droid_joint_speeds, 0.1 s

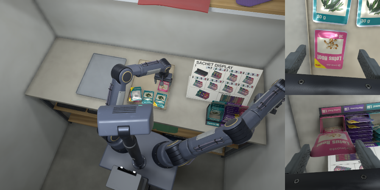R joints 42 28 15 50 -25 93 -38, 437 -573 263, -3 0 -100, -10 99 0, 79. L joints -20 53 7 76 -27 63 41, 532 10 92, 0 0 -100, -4 100 0, 92. Torso joints 533. Base. Camera -159 -134 1305, 41 19 -89, 32 -95 -5

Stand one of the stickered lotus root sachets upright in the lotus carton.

[0.07, 0.04, -0.02, 0.20, 0.02, -0.24, 0.01, 0.30, 0.01, 0.15, -0.06, 0.15, -0.05, -0.28, 0.08, 0.22, -0.001, 0.000, 0.000, 0.00]
